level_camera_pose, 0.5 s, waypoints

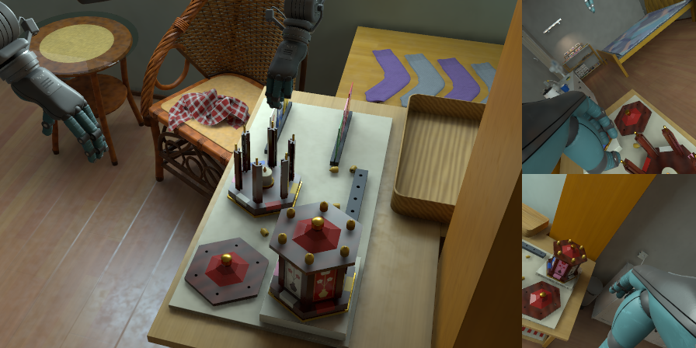R -330 678 820, 0 100 -1, 90 0 -43, 96, tips 15 -12 123, 21 106 124, 4 106 125, -13 107 122. L 36 853 1169, -3 99 -10, 36 11 93, 17, tips 15 -31 124, 24 -63 126, 7 -63 125, -10 -40 66. Base. Camera 1165, 0 68 73, 100 1 0
R417669455500600499590500457096t500500500i500500500m500500500r500500500 L509713542497599490536511593017t500500500i500500500m500500500r500500500 B500500500

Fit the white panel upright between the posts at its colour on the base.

R417669455500600499590500456096 L508721558491599493581511558018t500499500
